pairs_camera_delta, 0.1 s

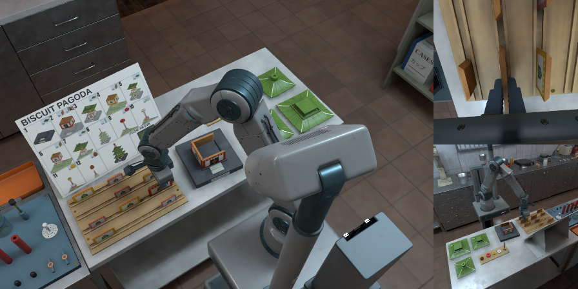R -179 126 1322, 1 57 82, -54 -69 49, 7. Base. Camera 1195, -1 -58 -82

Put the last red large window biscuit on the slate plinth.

position x=+2 y=-15 z=-19 rotation rx=+0.0 ry=-1.7 rz=-2.5 grip=+1 | base forward=+0 left=+0 turn_left=+0.0
